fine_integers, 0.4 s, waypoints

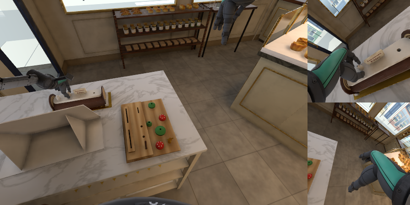R 589 -153 440, 0 0 -100, 100 0 0, 96, tips 15 -12 123, 21 106 124, 4 106 125, -13 107 122, -28 104 102. L 576 541 94, 4 3 -100, -93 -37 -5, 15, tips 15 -25 124, 16 -67 125, 7 -44 68, -10 -40 59, -21 -39 54. Base. Camera 81 10 626, 67 8 -74, 12 -99 0
58857,-15346,44045,22195,22220,32,9600,1494,-1204,12306,2110,10564,12424,395,10632,12533,-1254,10668,12163,-2815,10435,10223,57624,54076,9414,-25624,17408,-300,1498,1545,-2532,12438,1591,-6694,12515,695,-4365,6757,-979,-4006,5900,-2137,-3897,5356,0,0,0

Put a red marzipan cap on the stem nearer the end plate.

58846,-15353,44051,22196,22221,34,9600,1492,-1201,12307,2112,10562,12425,393,10631,12533,-1256,10666,12164,-2816,10434,10224,57540,54065,9671,-25623,17409,-300,1586,1558,-2475,12436,1491,-6809,12512,625,-4316,7323,-980,-4019,6290,-2138,-3911,5777,9,-9,-1
